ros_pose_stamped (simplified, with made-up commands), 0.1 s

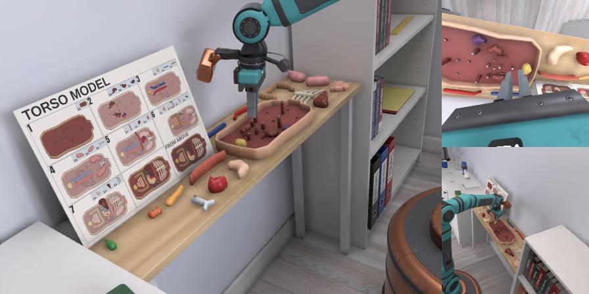R 653 61 854, 9 2 -100, 1 100 2, 13. Camera 411 1032 1292, 29 -83 -47, -96 -26 -13
pose: {position: {x: 0.6533, y: 0.0606, z: 0.8536}, orientation: {x: 0.004, y: 0.999, z: 0.011, w: 0.043}}
gripper: {position: 0.0125}

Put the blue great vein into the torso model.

pose: {position: {x: 0.6603, y: 0.0508, z: 0.8533}, orientation: {x: 0.196, y: 0.979, z: 0.022, w: 0.054}}
